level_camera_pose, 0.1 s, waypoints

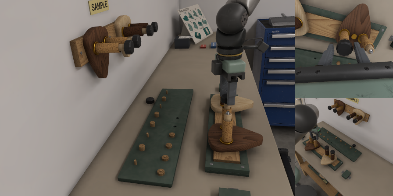R 207 326 662, 0 100 0, 7 0 -100, 47. Base. Camera 482, -4 42 91, 100 9 0
R552582415500600500507500400047 B500500500

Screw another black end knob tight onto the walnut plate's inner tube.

R552582415500600500502500400031
